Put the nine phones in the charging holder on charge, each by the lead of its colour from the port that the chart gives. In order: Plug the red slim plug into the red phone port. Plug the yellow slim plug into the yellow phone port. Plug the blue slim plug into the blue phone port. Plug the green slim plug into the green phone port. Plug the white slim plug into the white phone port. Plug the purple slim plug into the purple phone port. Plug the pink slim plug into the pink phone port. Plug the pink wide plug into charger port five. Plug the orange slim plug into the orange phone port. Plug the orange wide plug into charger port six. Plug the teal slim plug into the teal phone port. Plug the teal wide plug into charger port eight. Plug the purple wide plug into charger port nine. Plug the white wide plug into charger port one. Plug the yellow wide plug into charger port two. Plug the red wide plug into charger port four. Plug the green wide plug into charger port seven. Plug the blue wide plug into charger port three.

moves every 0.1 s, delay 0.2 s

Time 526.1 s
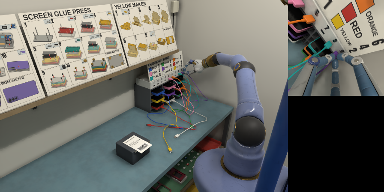C526 R570641628435553555540462583005t500490646i509505646m491503646e615597513

Rm496512505
hold
R494503503m495513505
R497501501t500499500
R500500500t500496501i503502501m492515505
R500500500t500492501i507504501m487516504
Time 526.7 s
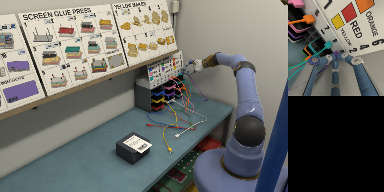C526 R570641628435552555540462583007t500489646i510505646m491508647e616597513

Rt500493500i506504500m493503499
Rt500495500m499494497
Rm502492497
Rm502494498
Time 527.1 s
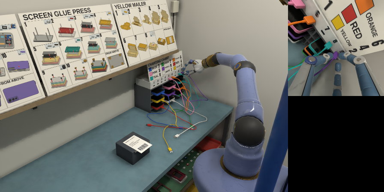C526 R570641628435552555540462584024t500482647i515509647m482515648e616597513

hold
hold
R503500498t500497500i503501500m498501500
R506500495t500494500i506503500m495503500
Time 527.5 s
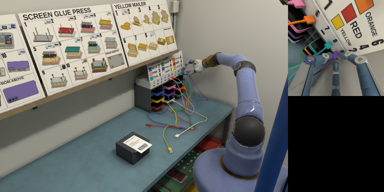C526 R570641628435552555540462584022t500481647i516509646m483509647e616597513

R507499494
R505500493
R503500495
R503500497
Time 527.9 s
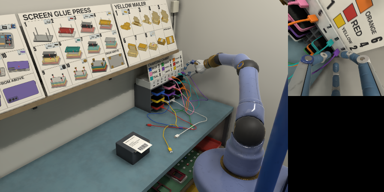C526 R572641626435552555540462583033t500475647i521512646m479512647e619594511

R502500498
hold
R500500500
hold
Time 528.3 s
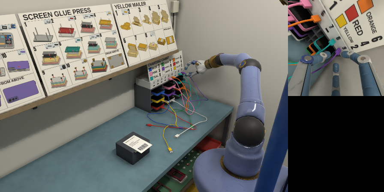C526 R573641625435552555540462583034t500475647i522512647m478512647e620593510

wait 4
R505493492500500499500t500502500i498499500m501499500
R510485481500499497500m502499499
R514479468499498495500t500502500m502499500
R515478460498496493500m502499500
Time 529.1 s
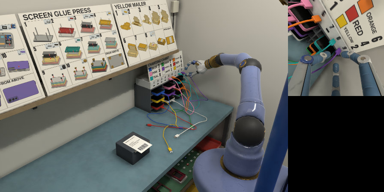C526 R575639622435553555539461583032t500476647i521512647m479512647e622588506

R509484452497491492500t500501500i499499500
R502492448495487492500i499500500e507473473
R497498447494484492500t500501500i499499500m501500500
R494500447494483491500t500501500i498499500
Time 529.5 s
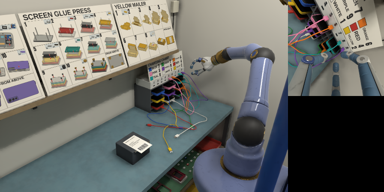C526 R579632603437561548527460587029t500478647i520511647m481511646e626572493

R492501447495482491500m501499500
R493502446495482491500t500501500m501499500
R493503446495482491500
R491504446496482490500
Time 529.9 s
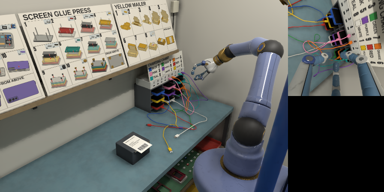C526 R576632580436572528500464593026t500479647i518510646m482510646e625563483

R488509449496481489500
R484515451497480488500
R479524457498479488500
R476530462499479487500
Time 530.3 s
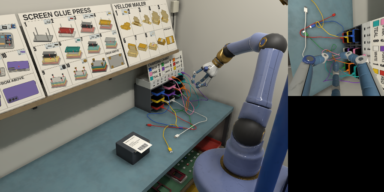C526 R572635556443582508470470591025t500479647i518510646m482510646e618556474

R474534465500479487500
R473534466501479487500
R474534466503479487500e482501507
R474535466504480487500e480501507
